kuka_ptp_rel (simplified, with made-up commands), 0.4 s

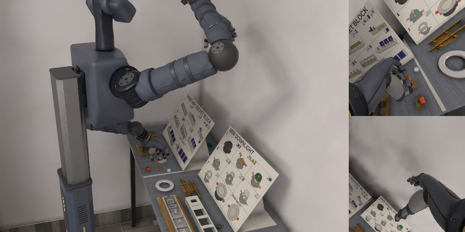R joints 126 43 -76 109 -94 97 -118, 475 -146 695, 15 1 -99, 99 6 15, 96, tips 15 -12 123, 21 106 124, 4 106 125, -13 107 122, -28 104 102. L joints -18 15 -40 113 -23 -54 36, 324 45 58, 7 -2 -100, -97 24 -7, 3, tips 18 -33 107, 18 -57 109, 7 -45 63, -10 -43 56, -22 -42 51. Torso joints 859. Base. Camera -387 -1243 1006, 47 77 -43, 86 -51 4

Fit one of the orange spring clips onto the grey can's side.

R: PTP_REL {A1 -0.08, A2 0.12, A3 -0.02, A4 0.07, A5 -0.04, A6 -0.07, A7 -0.04}
L: PTP_REL {A1 10.60, A2 19.25, A3 -5.92, A4 4.85, A5 26.36, A6 7.72, A7 -14.84}
L: GRIP(0.0)
